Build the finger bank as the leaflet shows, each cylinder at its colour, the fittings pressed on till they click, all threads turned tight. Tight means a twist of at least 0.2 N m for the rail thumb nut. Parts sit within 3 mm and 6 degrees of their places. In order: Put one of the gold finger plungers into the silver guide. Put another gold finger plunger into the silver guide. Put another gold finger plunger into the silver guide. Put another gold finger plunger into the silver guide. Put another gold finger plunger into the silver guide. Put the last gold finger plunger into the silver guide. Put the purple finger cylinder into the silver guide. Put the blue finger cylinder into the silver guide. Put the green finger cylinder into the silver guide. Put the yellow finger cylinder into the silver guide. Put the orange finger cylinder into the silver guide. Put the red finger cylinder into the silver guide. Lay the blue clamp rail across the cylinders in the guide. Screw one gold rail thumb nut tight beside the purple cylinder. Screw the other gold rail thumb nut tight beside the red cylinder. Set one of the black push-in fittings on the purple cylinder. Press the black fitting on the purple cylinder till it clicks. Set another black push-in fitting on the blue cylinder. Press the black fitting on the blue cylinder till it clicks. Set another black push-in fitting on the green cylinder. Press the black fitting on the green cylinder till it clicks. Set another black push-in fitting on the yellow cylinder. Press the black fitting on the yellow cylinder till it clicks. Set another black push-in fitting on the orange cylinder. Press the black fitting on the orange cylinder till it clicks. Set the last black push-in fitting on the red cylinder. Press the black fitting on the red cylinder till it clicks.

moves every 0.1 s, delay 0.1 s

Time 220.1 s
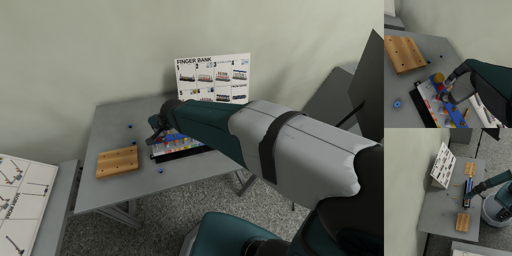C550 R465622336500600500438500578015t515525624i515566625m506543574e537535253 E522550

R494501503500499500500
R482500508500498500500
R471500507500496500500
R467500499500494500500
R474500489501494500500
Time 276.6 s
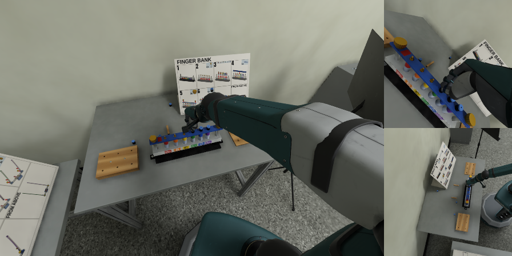C550 R497620345500600501460499592000t516542622i523549623m506558625e545533246 E522550

R501512500
R500514500
R500515501
R500516501
hold
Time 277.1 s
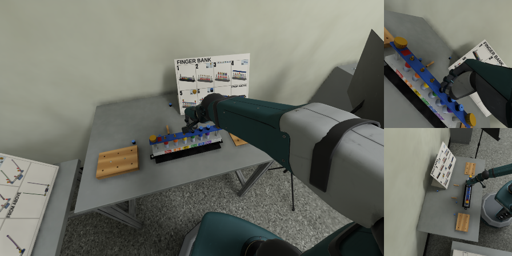C550 R497621346500600501460499592000t516542622i523549623m506558625e545533247 E522550

hold
R500508500
R500501500
R500498501
R500496500
R500496500t502513495i498496499m500490496
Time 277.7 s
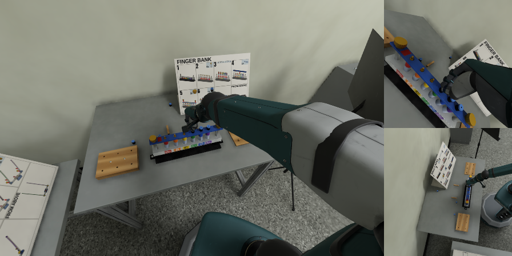C550 R498620345500600500460500592000t515542622i523549623m506558625e545533245 E522550

Rt502514494i498496498m500490495
Rt503517492i498494497m500488494
R500498500t503519491i498492496m499487493
Rt504517492i498490496m499490495
hold
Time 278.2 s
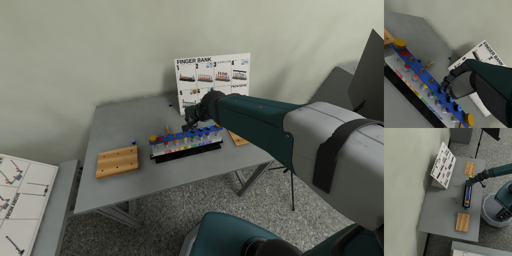C550 R498619345500600500460500592000t514546621i523551624m506552623e546533245 E522550

hold
Rt504517492i498489496
hold
Rt503511495i498495497m499496497
Rt502495500i500507500m500506500
Rt501481503i501516502m500515502
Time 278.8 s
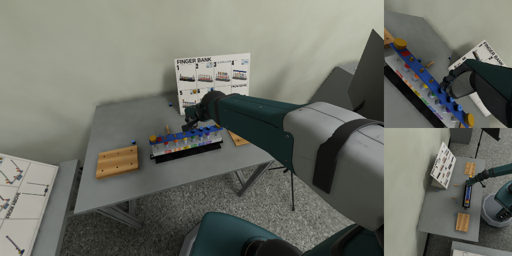C550 R498619345500600500460500592000t515546621i523551624m506553623e546533245 E522550

Rt500479503i502516501m500516502
Ri500512501m500511502
hold
Rt500498501m501500500
hold
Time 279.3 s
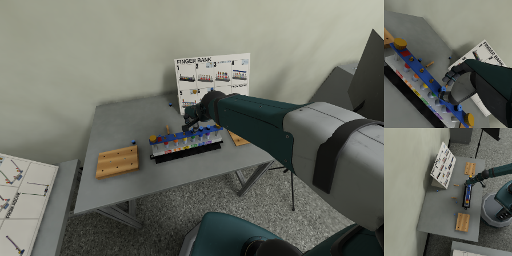C550 R498619345500600500460500592028t515525624i524568626m506569626e546533245 E522550

R500494500
R499488500
R490487504499498500500
R477492509498496499500
R464503514497494499500
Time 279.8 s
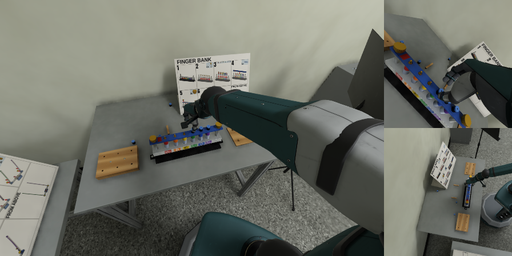C550 R495615346500600499458501591028t515525625i524568626m507568625e544533248 E522550

R457513516497493498500
R454520517496493498500
R454523517496494498500
R455525516497494499500
R456528515497495499500
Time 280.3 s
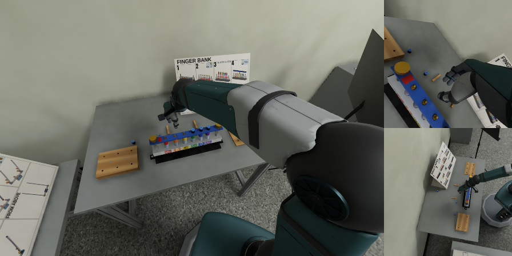C550 R473623355505600492448509585028t515525625i524568626m507568625e531540267 E522550

R461534513498496499500
R467539511498496499500
R478537507
R489532504500499500500
R497520501
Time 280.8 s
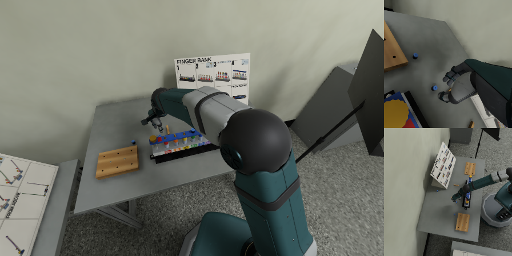C550 R457641361508599488443514581028t515525625i524568626m507568625e519550280 E522550

hold
R500501499
hold
R500501500
R500508500
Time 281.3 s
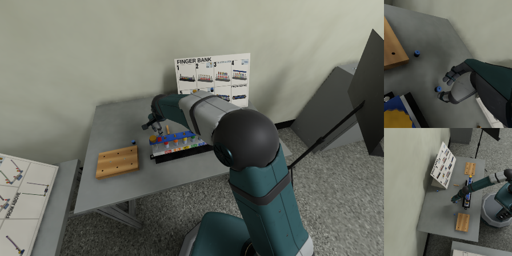C550 R456645361508599489442514581028t515525625i524568626m507568625e518551281 E522550

R500518500
R500522500
R500519500
R501512499
hold
